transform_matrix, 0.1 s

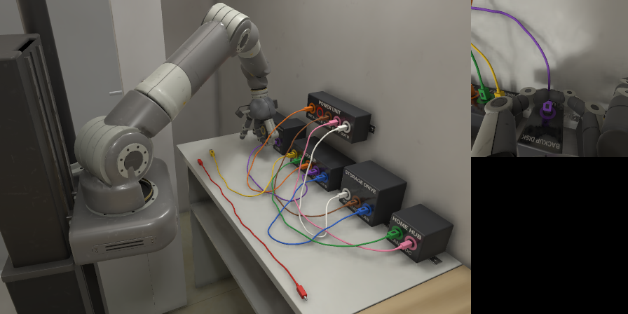R 542 466 45, 11 -17 -98, -21 96 -19, 0, tips 0 -12 158, 30 124 157, 0 7 161, -30 127 155. Camera 123 -699 648, 22 85 -47, 97 -25 0
matrix: -0.971 -0.211 0.107 0.542 -0.227 0.960 -0.166 0.466 -0.068 -0.186 -0.980 0.045; gripper: 0.000; thumb: 0.000 -0.012 0.158; index: 0.030 0.124 0.157; middle: 0.000 0.007 0.161; ring: -0.030 0.127 0.155

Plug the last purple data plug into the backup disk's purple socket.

matrix: -0.967 -0.228 0.109 0.547 -0.244 0.957 -0.156 0.467 -0.068 -0.178 -0.982 0.045; thumb: 0.000 0.007 0.145; index: 0.030 0.126 0.156; middle: 0.000 -0.023 0.137; ring: -0.030 0.126 0.156
